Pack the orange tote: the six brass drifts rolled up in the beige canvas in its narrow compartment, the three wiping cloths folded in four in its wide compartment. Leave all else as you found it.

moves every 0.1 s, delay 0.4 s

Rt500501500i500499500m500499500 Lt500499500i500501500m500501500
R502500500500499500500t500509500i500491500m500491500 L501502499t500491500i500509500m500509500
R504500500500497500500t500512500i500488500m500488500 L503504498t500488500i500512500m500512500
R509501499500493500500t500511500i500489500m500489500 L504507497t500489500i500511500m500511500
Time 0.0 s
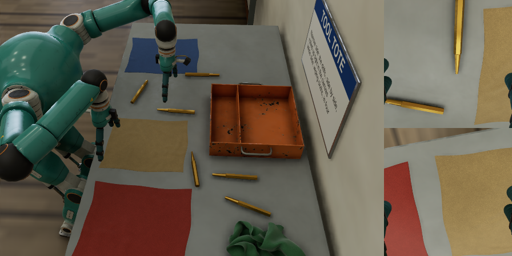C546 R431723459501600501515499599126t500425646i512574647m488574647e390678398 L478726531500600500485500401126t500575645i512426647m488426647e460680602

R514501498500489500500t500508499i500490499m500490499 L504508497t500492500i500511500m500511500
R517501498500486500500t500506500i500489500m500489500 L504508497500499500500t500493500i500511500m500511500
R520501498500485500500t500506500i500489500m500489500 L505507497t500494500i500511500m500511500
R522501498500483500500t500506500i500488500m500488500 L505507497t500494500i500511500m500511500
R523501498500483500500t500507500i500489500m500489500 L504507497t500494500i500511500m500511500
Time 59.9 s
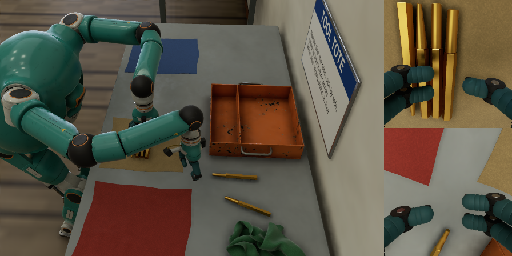C546 R498740440500600500464500593028t500477630i512522631m488522631e427693420 L460747485500600500600500496028t500524630i512478631m488478631e459689560

L496499552
L496500551
L497500549
L497500546
L497500541
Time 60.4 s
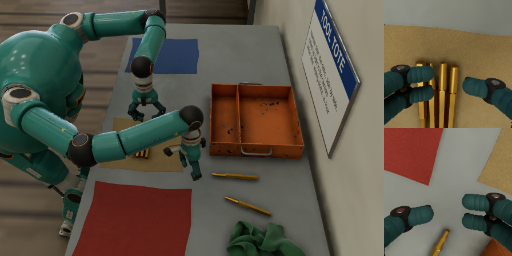C546 R498740440500600500464500593028t500477630i512522631m488522631e427693420 L459743505501600499600499496028t500524630i512478631m488478631e463686580

L498500535501501500500
L498499529e491495527
L498499523
L499500516
L500500511
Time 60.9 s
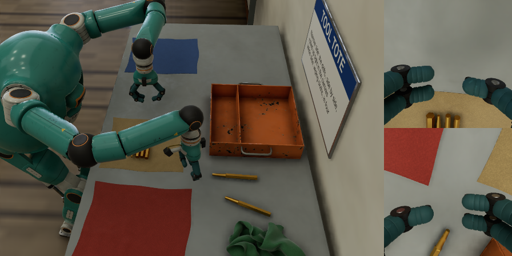C546 R498740440500600500464500593028t500477630i512522631m488522631e427693420 L457743531500600499600500496028t500524630i512478631m488478631e461686605

L500500506
hold
hold
hold
R500494500e501503501 L500495500e501502500
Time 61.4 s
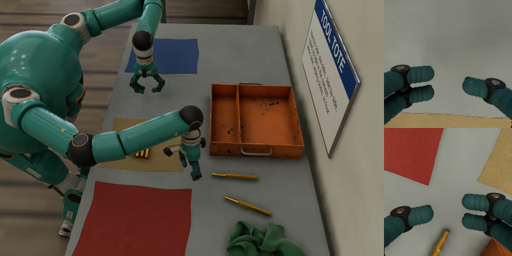C546 R498740440500600500464500593028t500477630i512522631m488522631e427693420 L456743541500600500600500495028t500524630i512478631m488478631e457685617

R500485500e501501504 L500486500e501500500
R500477500e502494506 L500478500500500499500e499495499
R500472500499500499500e501488507 L501473499e498489499
R500471500e501486508 L500472500e497485499
R500474500e500484508 L500474500e496484499
R500477501500500500500e499483508 L500477500e495483500
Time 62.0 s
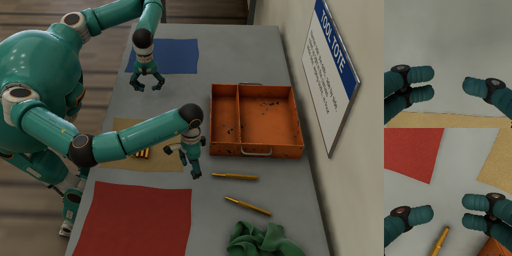C546 R498737440500600500464500593028t500477630i512522631m488522631e428693420 L456740543500600500600500495028t500524630i512478631m488478631e457685617

R500478501e498481508 L500479500500500499500e494482500
R500479500e498481509 L500480500e494483500
R500482500e498484511 L500482500500500500500e493485500
R500487500e498485513 L500485500500500501500e492486500
R500496500500500501500e498488514 L500492499500500501500e492490500
